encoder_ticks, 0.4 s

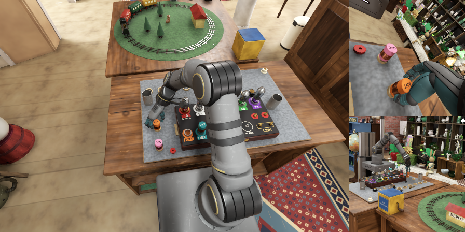R joints -4 42 8 97 34 61 -131, 419 167 64, 0 0 -100, -50 87 0, 42, tips 12 12 104, 17 66 106, 3 67 105. Torso joints 519. Base. Head -9 56. Camera 10 149 724, 55 -8 -83, -15 -99 0
2002,2522,2142,3147,2437,2736,555,42,12,12,104,17,66,106,3,67,105,519,0,0,2048,1950,2687

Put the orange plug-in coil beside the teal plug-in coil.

2002,2532,2142,3147,2439,2726,547,28,13,19,104,17,57,106,3,59,105,519,0,0,2048,1950,2687
